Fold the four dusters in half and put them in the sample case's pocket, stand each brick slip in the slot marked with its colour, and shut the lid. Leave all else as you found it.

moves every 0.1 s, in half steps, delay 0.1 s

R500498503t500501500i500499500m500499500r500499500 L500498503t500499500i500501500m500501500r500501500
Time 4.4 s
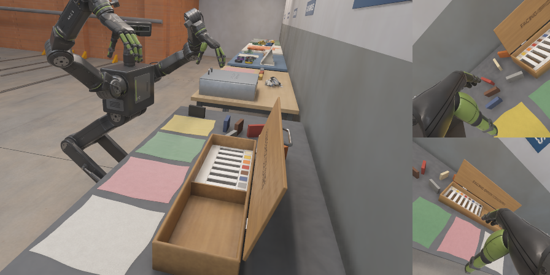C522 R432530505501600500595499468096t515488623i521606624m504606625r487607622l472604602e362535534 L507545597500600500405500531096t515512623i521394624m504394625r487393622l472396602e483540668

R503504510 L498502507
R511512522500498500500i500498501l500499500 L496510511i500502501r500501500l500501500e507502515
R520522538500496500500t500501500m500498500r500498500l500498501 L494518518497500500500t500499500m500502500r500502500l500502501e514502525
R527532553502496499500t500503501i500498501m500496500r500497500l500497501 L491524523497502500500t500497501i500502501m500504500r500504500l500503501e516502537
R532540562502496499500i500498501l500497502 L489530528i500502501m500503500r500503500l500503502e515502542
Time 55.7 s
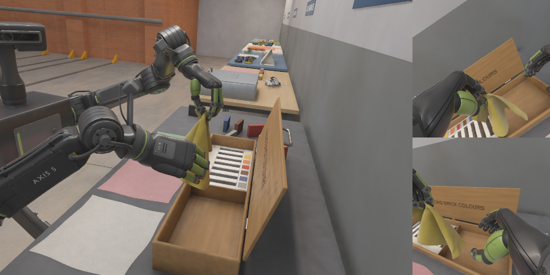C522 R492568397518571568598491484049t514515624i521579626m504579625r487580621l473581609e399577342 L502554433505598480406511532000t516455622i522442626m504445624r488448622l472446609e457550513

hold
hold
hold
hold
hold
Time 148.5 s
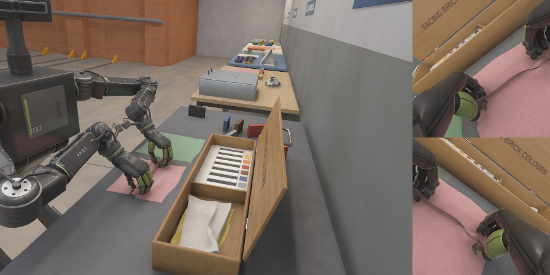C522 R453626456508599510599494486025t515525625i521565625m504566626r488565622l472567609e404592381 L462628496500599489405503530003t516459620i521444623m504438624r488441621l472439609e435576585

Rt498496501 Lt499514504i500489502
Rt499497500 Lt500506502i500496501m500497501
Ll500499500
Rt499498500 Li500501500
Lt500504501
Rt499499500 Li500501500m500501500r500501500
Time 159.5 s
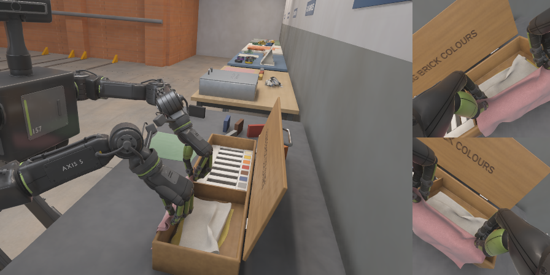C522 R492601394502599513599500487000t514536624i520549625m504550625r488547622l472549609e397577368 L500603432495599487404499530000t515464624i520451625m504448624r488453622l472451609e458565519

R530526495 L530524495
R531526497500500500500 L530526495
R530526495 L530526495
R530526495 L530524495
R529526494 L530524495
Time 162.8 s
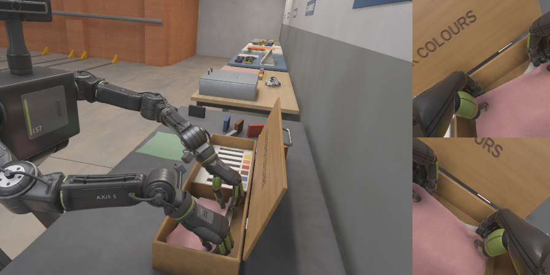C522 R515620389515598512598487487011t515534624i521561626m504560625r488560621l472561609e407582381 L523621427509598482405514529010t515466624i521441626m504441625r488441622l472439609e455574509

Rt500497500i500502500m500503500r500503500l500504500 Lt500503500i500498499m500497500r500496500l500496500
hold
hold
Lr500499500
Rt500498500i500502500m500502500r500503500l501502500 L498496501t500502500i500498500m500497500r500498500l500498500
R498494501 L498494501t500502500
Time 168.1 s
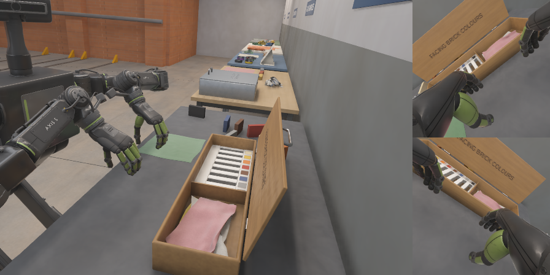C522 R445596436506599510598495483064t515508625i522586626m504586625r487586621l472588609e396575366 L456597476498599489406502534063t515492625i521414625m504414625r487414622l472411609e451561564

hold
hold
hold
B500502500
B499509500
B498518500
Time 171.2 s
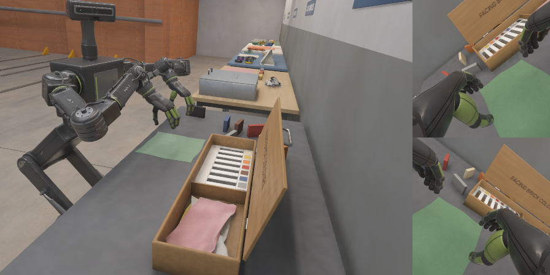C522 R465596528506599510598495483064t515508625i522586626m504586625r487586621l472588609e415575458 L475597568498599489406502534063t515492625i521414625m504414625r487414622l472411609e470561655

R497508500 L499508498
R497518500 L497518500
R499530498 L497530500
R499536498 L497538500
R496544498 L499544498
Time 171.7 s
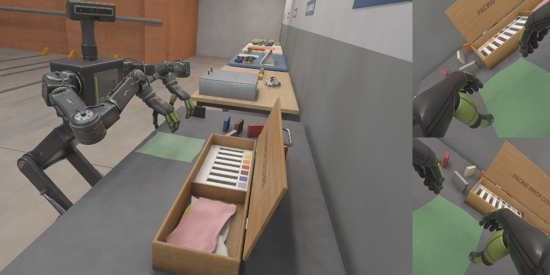C522 R465601528506599510598496483064t515508625i522586626m504586625r487586621l472588609e414578458 L475602567498599489406502534063t515492625i521414625m504414625r487414622l472411609e470564655

R496548498 L500546500
R497550500 L499548498
R499548498 L497550500502498499500
R497548497 L497548500
R497548497 L497548500e497524500
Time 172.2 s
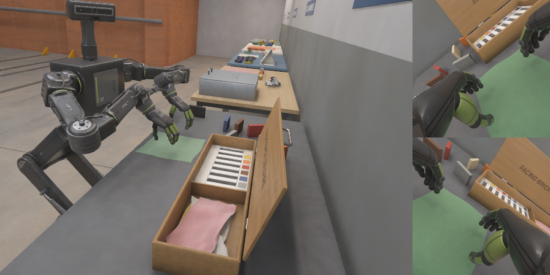C522 R465614528506599510598496483064t515508625i522586626m504586625r487586621l472588609e411585457 L475615567498599490406501534063t515492625i521414625m504414625r487414622l472411609e470571656

R497544500498498501500 L499542498e498516504
R497536500 L500536500
R497526500 L498528501
R497518500 L498520501
R497510500 L497508500
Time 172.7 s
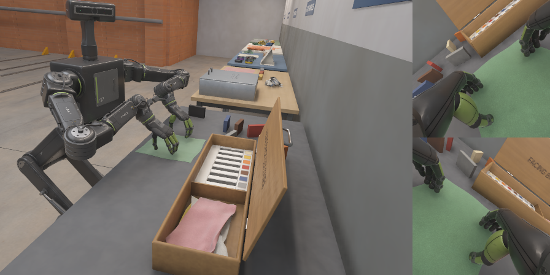C522 R465624527505599510599496484064t515508625i522586626m504586625r487586621l472588609e407591456 L475626567498599490406501533063t515492625i521414625m504414625r487414622l472411609e469576656

hold
L497498500
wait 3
R500498500
hold
hold
R499498498
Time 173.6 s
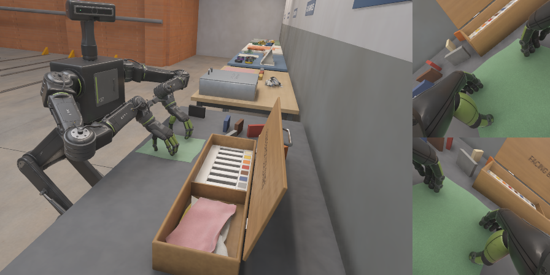C522 R465625527506599510599496484064t515508625i522586626m504586625r487586621l472588609e407592457 L475626567498599490406502533063t515492625i521414625m504414625r487414622l472411609e469577656

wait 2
L499500498
R498502501 L499504498
R498506501 L497506500
R498508501 L498506501
R498508501 L499508498
R498508501 L499508498
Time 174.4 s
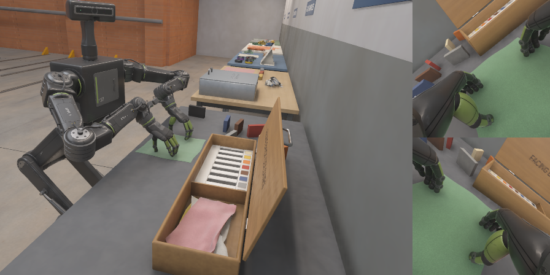C522 R465627527505599510599496484064t515508625i522586626m504586625r487586621l472588609e407593457 L475628567498599490406502533063t515492625i521414625m504414625r487414622l472411609e469578655

L497508500
Rt501500500 L497510500
hold
L498508501
Lt502500500
Rt502500500 L498506501
R497506500
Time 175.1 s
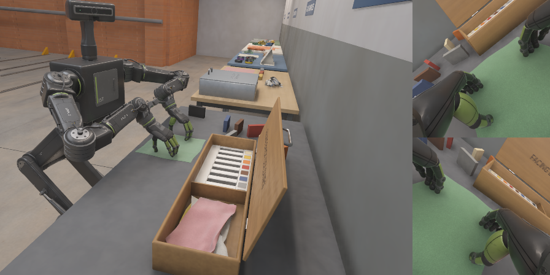C522 R465627527505599510599496484064t514507624i522586626m504586625r487586621l472588609e407593457 L475628567498599490406501534064t514493624i521414625m504414625r487414622l472411609e469578655

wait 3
Rm499500500 L498508501t502499500
hold
R500506500t501504500i499499500m500499500r500495500l500495500 Lt501495500i500503500m500501500r500506500l500507500
R502506499t501511500i499495500m500497500 L500508500t501490500i500505500m500502500r500507500
R503506497t501518499i499492500m500495500 L503508500t501485500i500508500m500504500l500506500
R506508498t502520498i500492499m500495499r500498500 L504508499t502480499i500509500m500506500
Rt502521498i500493499m500494499r500497500l500498500 L507508499t502479499i500507500r500502500l500501500
R509506498t501519497i500494499m500493499r500495500l500495500 L510508499t502480498i500506500m500506500r500503500l500503500
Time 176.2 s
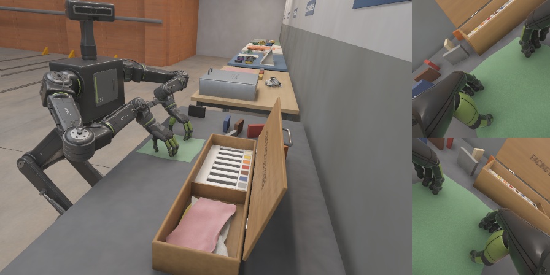C522 R465627527505599510599497484054t515512624i520579625m504583625r487582621l472583609e407593457 L475628567498599490406501534057t514490624i521422625m504415625r487420622l472418609e469579655

R510506497t501518498i500494500m500494500r500494500l500494500 L511508498t501481497i500506499m500507499r500505500l500505500
R510504497t500511499m500494500r500494500l500494500 L511508498t501486498m500507499r500506500l500506500
R506504498t500502501i500497500m500496501r500494500l500494500 L507506499t500493499i500504500m500506500r500506500l500506500
R504506499t500498501m500497501r500494500l500494500 L504504502t500500501i500501501r500505500l500506500
Rt500498501m500499501 L504506502500498497500l500503500
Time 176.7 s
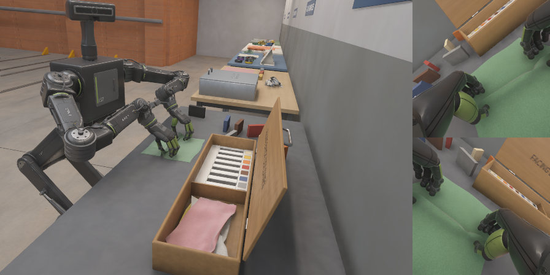C522 R467627527506599510599496484027t516530622i521571625m504573624r487574622l472575609e407593457 L477629566498599489406502534030t516472623i521430624m504425624r488427622l472425609e469579655

R504508499t499495501i500501500m500501501r500501500l500501500 L504508502t499504501i500498500m500501501r500499500l500499500
R504508499t499493501 L506510500500500500500t499505501i500497500
R506506498t499492501r500503500l500503500 L507510499t499506501m500501500r500497500l500497500
R506508498499500498500t499499501m500501501r500496500l500496500 L506508500t499501501i500501500m500499500r500505500l500504500
R504508499t500505500i500498500m500500501 L506508500t499494500i500505500m500501500r500505500
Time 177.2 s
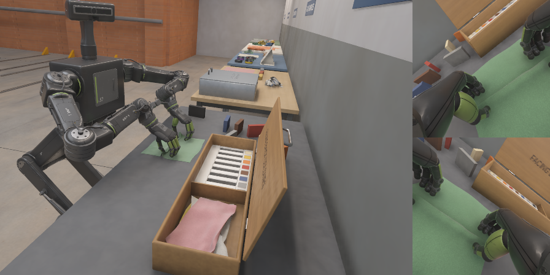C522 R468627527506599510599496484030t516526623i521572625m504571624r487572622l472574609e407593457 L478628566499599489406503534033t516476624i521428625m504427625r487428622l472426609e469579655

R502508499t500512498i500495500m500498500 Lt500487498i500508499m500502500
R506508498t501516496i500493499m500497499 L506510500t500483496i500508498m500504499
R507508496t501516496i500493499m500496499r500499500 L508508501t500486497i500505499r500502500l501502500
R507506496t501511497i500495499m500496499r500498500l501498500 L513508500500498497500t499502500i500498501m500504500r500500499l501500500
R506506498t500505499i500496499m500497500r500497500 L507504499i500498502r500501500l500502500
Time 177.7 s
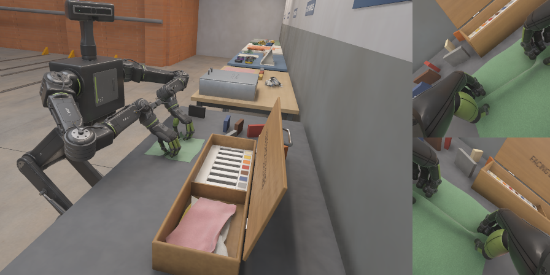C522 R469627527507599509599495484014t516538621i521565624m504569624r487568621l472570610e407593457 L479629566499599489406502534017t516466622i521437624m505431624r488433622l472431609e469579655

R503506497t500503500i500497500m500498501r500498500l500497500 L506504500m499502502l500501500
R502506499t500502500i500497500m500499501r500499501l500497500 L503506500t499500501i500501500m500498501r500503500l500504500
Rt500503500m500499501r500499501l500497500 Lt500492499i500505498m500499500r500503500
Rt499501500r500499501l500497500 Lt500485497i500508498m500500499r500503500l500503500
Rt499498501i500501500m499500501r500498500l500497500 Li500507498
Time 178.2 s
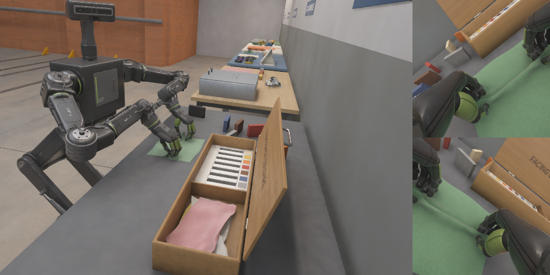C522 R471627526507599509599494484003t517543620i521560624m505563623r488562621l473565610e408593458 L480629565500599489406503533017t516468623i521437624m504434624r488436621l473435609e469579655

Rt499495502i500502501m499500502r500498500 Lm500502500r500502500l500501500
Rt499494503m499501502 Lt500497500r500502500l500502500
Rt499494502i500502501m500502502 Lt499503501i500501500r500502501l500503500
Rm500502502r500499500l500499500 Lt499505502i500499501
Rt499494502r500498500l500498500 L497506503t499506502m500499501r500502500l500502500
Lt499505502i500498501
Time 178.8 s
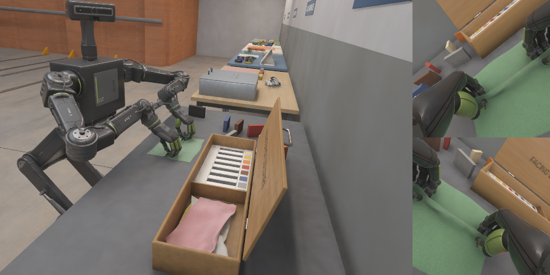C522 R471627526507599509599494484007t516540622i521562625m504562624r488560621l472562610e408593458 L481629565500599489406504533006t516460622i521441624m504437624r488440622l472438609e469579655

Rt499494502 Lt500505502l500501500
Rt500497501i500499500m500501501 Lt500502501i500501500m500499501r500502500
R494506500t500502500i500497500m500500501 Lt500498499i500504499m500501500l500501500
Rt500504499i500496499m500499501 L497506503t500497499
Ri500496499
R496506498t500508497i500495498m500497500r500499500l500499500 Lt500494498i500504499m500502500
Rt501508497i500495499 Lt501492497i499505498r500502500l500501500
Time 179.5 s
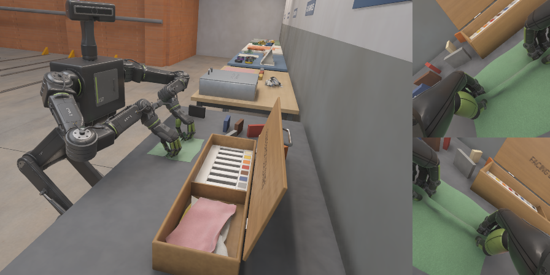C522 R471627526507599509599494484003t516542622i521559624m504562624r488559621l472561609e408593458 L481629565500599489406504533004t516459622i521442624m505438624r488441622l472440609e469579655

R494504500m500497500 Li499506498m500502500
Rt501507497r500499500 Lt501493498m500503500r500502500
Rm500496499l500499500
R494506500t501507497i500495498r500499500
Lt501493497i500507498r500503500l500501500
hold
Lm500502499r500503499
Lr500504498l500501500
L494506502
Lm500502500r500502499
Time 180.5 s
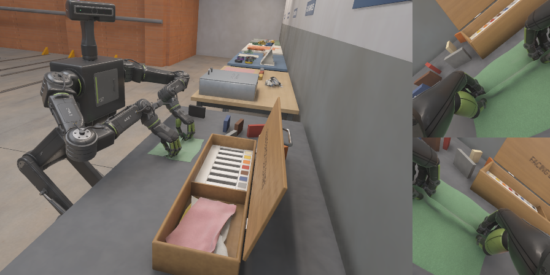C522 R471627526507599509599494484000t516545621i521558624m505561624r488557621l472559609e408593457 L481629565501599489406504533000t516457621i521442624m505441624r488442622l472442609e469579655

R494502500 L496502501
R494500500 L496500501
R497496500 L494496502
R497494500 L494494502t501492498i500508498
R498484501 L496484501
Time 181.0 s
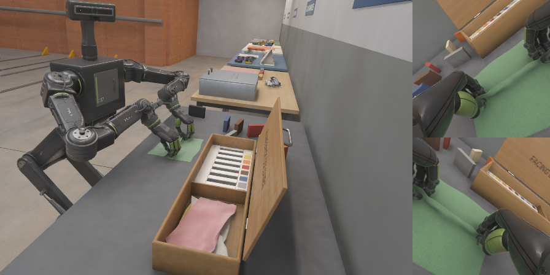C522 R471627526507599509599495484000t516545621i521558624m505558623r488557621l472559609e408593457 L480628566500599489406503533000t516457621i521442624m505441624r488445621l472443609e469579655

R498476501r500499500 L496474501t501492497l500501500
R498470501501498502500 L496468501500498500500t501491496i499509497m500503499l500502500
R498466501 L497466500
R500466500501498502500 L497464497500498503500
R500466500 L497464497
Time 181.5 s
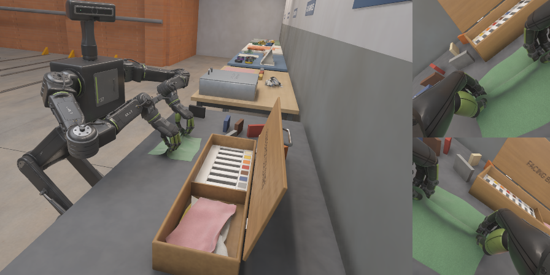C522 R471620526506599510599496485000t516545621i521558624m505558623r488556621l472559609e409590457 L480622566500599489405503532000t516457622i521443625m505442624r488445621l472444609e470576655

R500466497 L497464497
R499466498 L497466497
R502464499501498502500l500499500 L499464496
R503464497 L500464497498498501500e503478495
R502466496501500502500 L500464497e503476497
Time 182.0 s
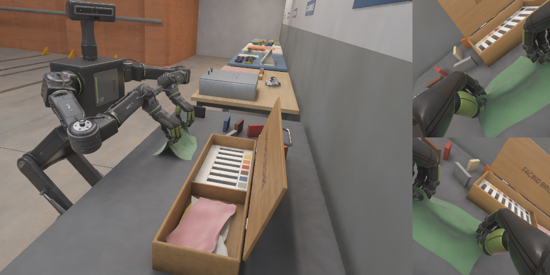C522 R471612526504599511599497486000t516545621i521558624m505558623r488556621l472558609e411586457 L480613565499599489405502531000t516457622i521443625m504442624r488445621l472445609e471572653

R502466496501500502500 L502466496
R503466495501498502500 L500466494
R505464493 L502466493498500501500
R503466492 L502464493
R503466492503500500500e500478494 L502466493
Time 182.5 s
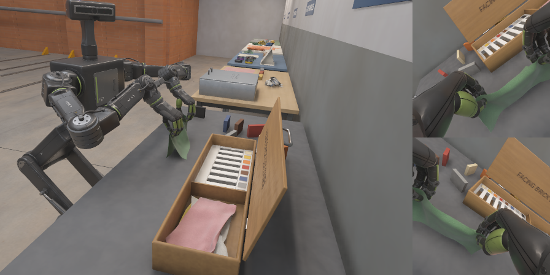C522 R472603524503599511599498486000t516545621i521558624m505558623r488556621l472558609e412581457 L481604563498599488405501531000t516457622i521443625m504442624r488445621l472445609e472567652

R503466492 L502468493498500501500
R503470492 L502472493
R503478495 L503478495
R502484499 L503484497
R499490498 L499490498
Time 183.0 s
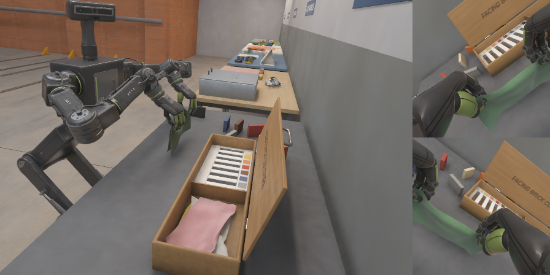C522 R474596523503599512599499486000t516545621i521558624m505558623r488556621l472558609e413576456 L482597562497599488405501531000t516457622i521443625m504442624r488445621l472445609e473563650

L497494500
hold
hold
hold
hold
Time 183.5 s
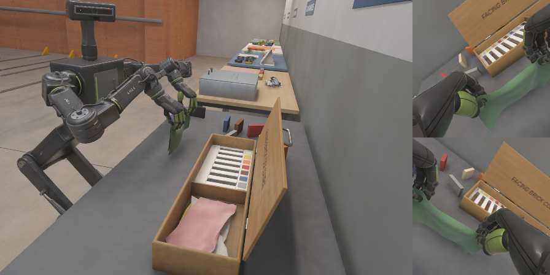C522 R474595522503599512599498486000t516545621i521558624m505558623r488556621l472558609e413576456 L482596562497599487405501531000t516457622i521443625m504442624r488445621l472445609e473563650

B500499500
B501493500
B503485500
B504475500
R498498491503500500500 B506466500
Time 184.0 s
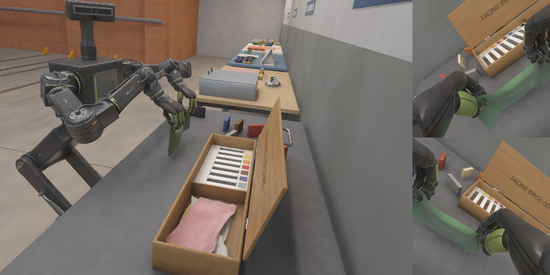C522 R473595519503599512599498486000t516545621i521558624m505558623r488556621l472558609e412576453 L482596558497599487405501530000t516457622i521443625m504442624r488445621l472445609e472563647

R498498494 B507458500
B509451500
B510445500
B510440501
B511437501
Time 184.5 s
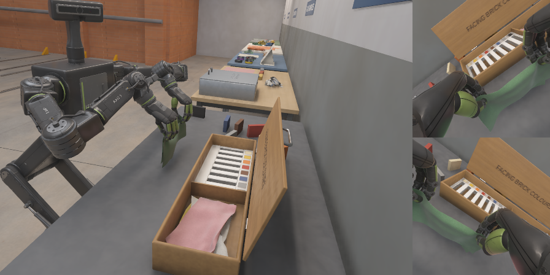C522 R469595493503599513599499487000t516545621i521558624m505558623r488556621l472558609e409576430 L478596532497599487405501530000t516457622i521443625m504442624r488445621l472445609e469563623

B512434500
B512432500
B511431500
B511433500
B511436500
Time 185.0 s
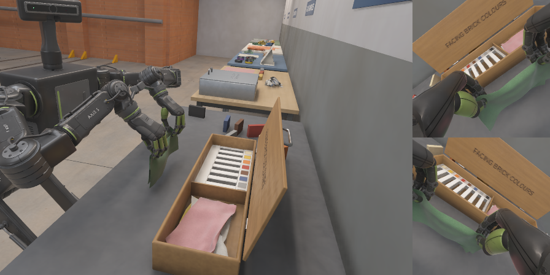C522 R464595457503599513599499487000t516545621i521558624m505558623r488556621l472558609e403576394 L472597496497599487405501530000t516457622i521443625m504442624r488445621l472445609e463563588

B511439500
B510444500
B509450500
B507457500
B506464500
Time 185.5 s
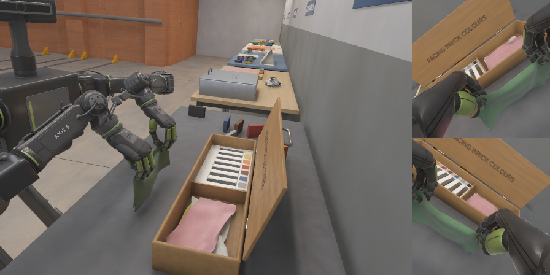C522 R459595426503599513599499487000t516545621i521558624m505558623r488556621l472558609e398576363 L467596466497599488405501530000t516457622i521443625m504442624r488445621l472445609e458563557

B505473500
B503483500
B501492500
hold
hold
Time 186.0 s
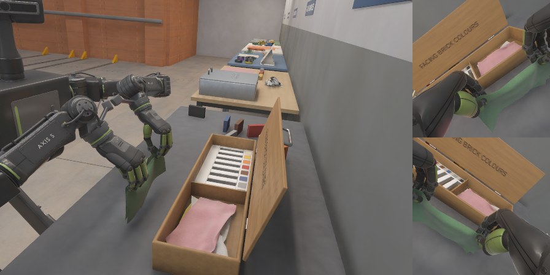C522 R457595416503599513599499487000t516545621i521558624m505558623r488556621l472558609e397576350 L465596456497599488405501530000t516457622i521443625m504442624r488445621l472445609e456563544

hold
hold
hold
R502496493 L502496493
R506496489 L506496489
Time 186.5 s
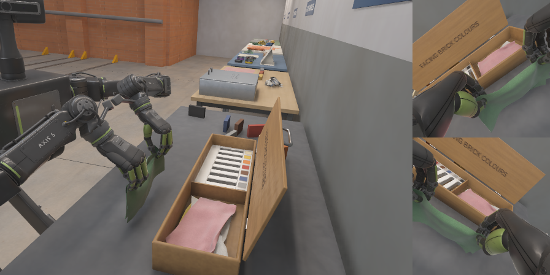C522 R457595416503599513599499487000t516545621i521558624m505558623r488556621l472558609e396576350 L466596456497599488405501530000t516457622i521443625m504442624r488445621l472445609e456563544

R513494481 L511494480
R515494474 L515494474
R516494470 L519492470
R518492469 L519492467
R519492467 L519492467498500501500
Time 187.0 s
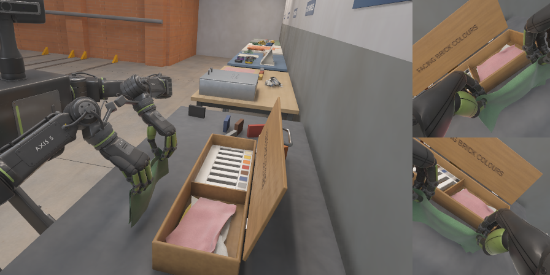C522 R462594410503599513599499487000t516545621i521558624m505558623r488556621l472558609e394576349 L470595449497599488405501530000t516457622i521443625m504442624r488445621l472445609e458562538

R519492467501500502500 L521492469
R519494470 L521492469
R519492470 L518492469
R518492472 L518492472
R513492475 L516492476
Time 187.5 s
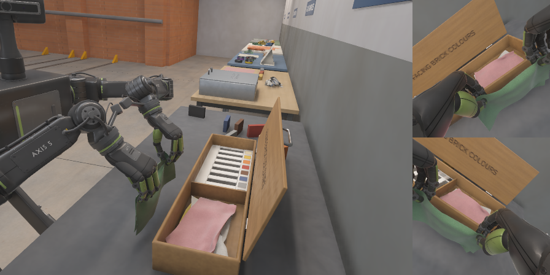C522 R467593402502599514599500487000t516545621i521558624m505558623r488556621l472558609e392575347 L476594440496599487405500530000t516457622i521443625m504442624r488445621l472445609e460562530

R510494484 L511494482
R506496489 L506496489
R503498495 L503496495
hold
L498498501
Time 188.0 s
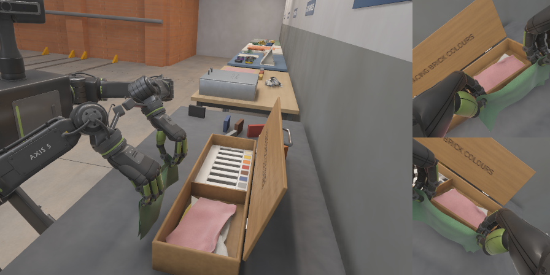C522 R470592398502599514599500487000t516545621i521558624m505558623r488556621l472558609e392575346 L478593436496599487405500530000t516457622i521443625m504442624r488445621l472445609e461561525

hold
hold
hold
R497498503 L498498504
R498498504
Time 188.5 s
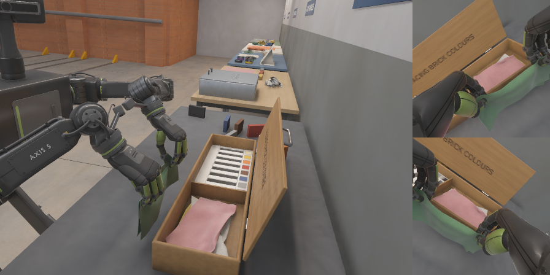C522 R470592398502599514599500487000t516545621i521558624m505558623r488556621l472558609e392575346 L478593436496599487405500530000t516457622i521443625m504442624r488445621l472445609e461562526

hold
hold
hold
hold
hold
R504498499 L506498500
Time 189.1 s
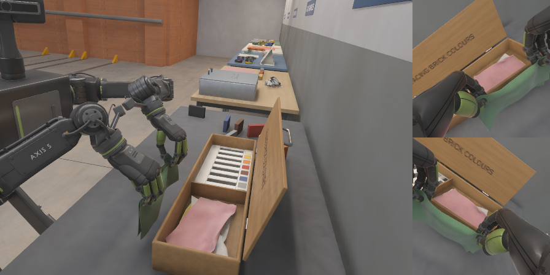C522 R470592398502599514599500487000t516545621i521558624m505558623r488556621l472558609e392575347 L478593437496599487405500530000t516457622i521443625m504442624r488445621l472445609e460562526

R511500498 L513500500
R520502496 L520504496
R526504496 L526506493
R530506495 L530506495498498501500
R532508494500500500500 L532506494e500498494
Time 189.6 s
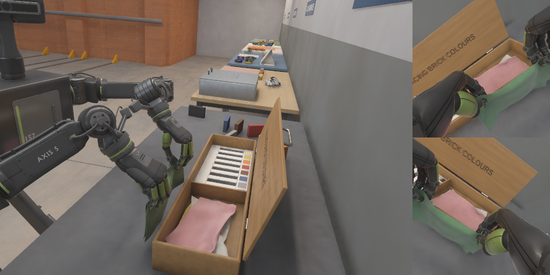C522 R475593397502599514599500487000t516545621i521558624m505558623r488556621l472558609e394575348 L484594435496599487405500530000t516457622i521443625m504442624r488445621l472445609e461562525

R530510492 L532508494500500500500
R532510494 L532510494
R530510492500500500500e512498511 L532510494
R530512495e512496511 L530512495
R530512495 L530512495
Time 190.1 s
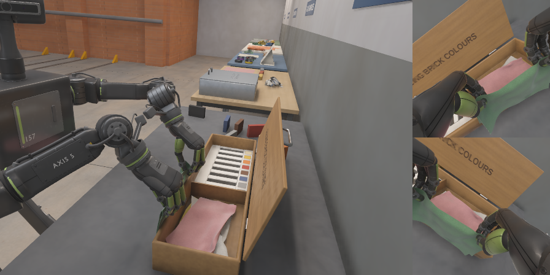C522 R485596395501599514599501487000t516545621i521558624m505558623r488556621l472558609e399575352 L494598433496599487405500530000t516457622i521443625m504442624r488445621l472445609e461563522

R529512494 L527514495
R527514495 L527512495
R527516495 L527514495
R527518495 L529518494
R526518493 L527520495
